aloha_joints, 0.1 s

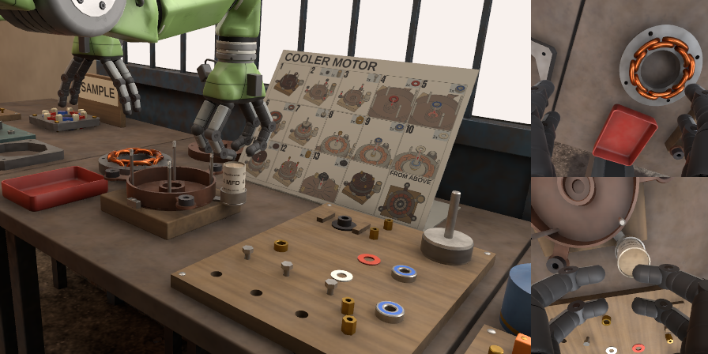R joints -15 -3 67 36 42 -123 59, 537 -79 97, 2 0 -100, 100 -3 2, 24, tips 18 -20 131, 18 20 131, -18 20 131, -18 -20 131. L joints 14 -9 70 45 130 135 -126, 511 303 126, 0 0 -100, 48 -88 0, 126, tips 18 74 147, 18 -74 147, -18 -74 147, -18 74 147. Torso joints 733. Base. Camera 17 -644 307, 69 66 -30, 70 -71 6
[0.240, -0.152, 1.228, 0.782, 2.261, 2.359, -2.193, 1.00, 0.018, 0.074, 0.147, 0.018, -0.074, 0.147, -0.018, -0.074, 0.147, -0.018, 0.074, 0.147, -0.256, -0.048, 1.162, 0.634, 0.741, -2.144, 1.028, 0.19, 0.018, -0.020, 0.131, 0.018, 0.020, 0.131, -0.018, 0.020, 0.131, -0.018, -0.020, 0.131, 0.733, 0.000, 0.000, 0.000]

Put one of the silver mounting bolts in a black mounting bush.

[0.239, -0.154, 1.227, 0.784, 2.262, 2.357, -2.192, 1.00, 0.018, 0.074, 0.147, 0.018, -0.074, 0.147, -0.018, -0.074, 0.147, -0.018, 0.074, 0.147, -0.172, -0.300, 1.348, 0.686, 0.733, -2.142, 1.413, 0.19, 0.018, -0.020, 0.131, 0.018, 0.019, 0.131, -0.018, 0.020, 0.131, -0.018, -0.019, 0.131, 0.733, 0.000, 0.000, 0.000]
